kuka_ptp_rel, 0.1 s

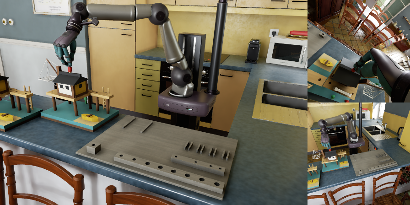R joints 37 27 -17 64 38 69 -57, 513 -361 257, 0 0 -100, 100 -2 0, 0, tips 15 42 124, 24 49 125, 6 50 125, -10 41 62, -21 40 56. Torso joints 644. Base. Camera 1315 393 496, -85 -37 -36, -41 91 3

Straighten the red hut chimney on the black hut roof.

PTP_REL {A1 0.11, A2 -0.08, A3 0.02, A4 0.26, A5 0.05, A6 -0.09, A7 -0.22}
